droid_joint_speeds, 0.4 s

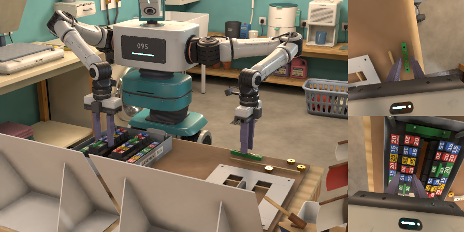R joints 113 2 -122 85 -62 64 70, 450 15 78, 0 0 -100, 0 100 0, 41. L joints 78 118 -92 134 -95 77 -79, 208 464 48, 0 0 -100, -100 8 0, 34. Torso joints 344. Base. Camera 1746 979 749, -83 -44 -34, -46 89 -1

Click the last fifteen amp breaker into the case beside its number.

[-0.09, -0.03, -0.05, -0.03, -0.05, -0.07, 0.01, 0.75, 0.00, -0.02, 0.00, -0.02, 0.00, 0.01, 0.00, 0.73, -0.001, 0.000, 0.000, 0.000]
